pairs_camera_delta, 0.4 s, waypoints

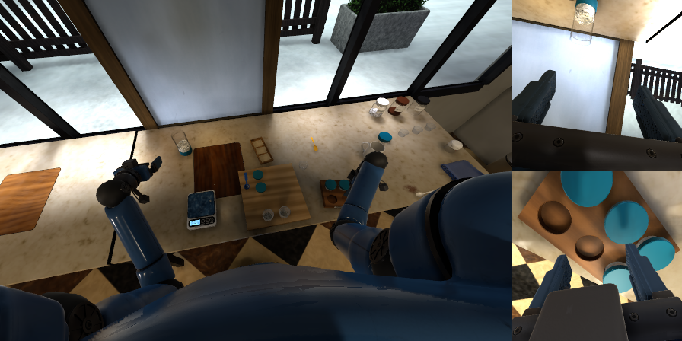R 452 87 888, 1 54 84, 57 -69 44, 68. L -422 -30 709, -15 -42 90, -98 16 -10, 94. Base. Head -10 57. Camera 894, 0 -54 -84

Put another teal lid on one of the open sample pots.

R: position x=-139 y=-31 z=+25 rotation rx=+0.0 ry=-0.2 rz=+0.1 | L: position x=+0 y=+0 z=+0 | base forward=+0 left=+0 turn_left=+0.0 | head pan=+0.0 tilt=-0.1
